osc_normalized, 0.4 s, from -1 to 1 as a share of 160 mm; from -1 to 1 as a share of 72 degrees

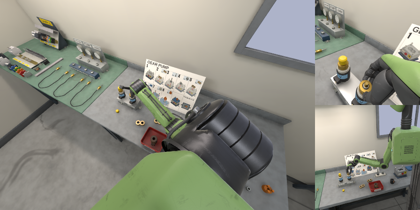R 580 -251 1024, 21 29 -93, 70 -72 -7, 21, tips 9 29 123, 24 65 125, 5 66 125, -10 42 56. Head -43 58. Camera 101 -48 1658, 39 -36 -84, -68 -73 0

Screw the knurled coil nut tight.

[0.005, -0.002, 0.006, 0.000, 0.000, 0.000, 0.58, -0.093, -0.196, 0.076, 0.021, 0.102, 0.033, -0.003, 0.102, 0.041, 0.000, 0.000, 0.000, 0.000, 0.000]
